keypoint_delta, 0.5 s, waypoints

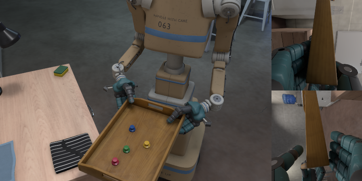R -31 907 1061, 29 19 -94, -6 98 18, 71, tips 0 -51 180, 43 46 184, 14 46 184, -14 46 184, -43 46 184. L 173 922 951, -90 11 -41, -10 -99 -6, 5, tips 0 14 178, 43 -17 184, 14 -17 184, -14 -16 184, -43 -16 184. Camera 1035, 0 61 80, 100 0 0

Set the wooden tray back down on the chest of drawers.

R504509488499519504501483498t500509500i500490500m500490500r500490500l500490500 L498504501501488502498479500t500493497i500515493m500516494r500516493l500516493
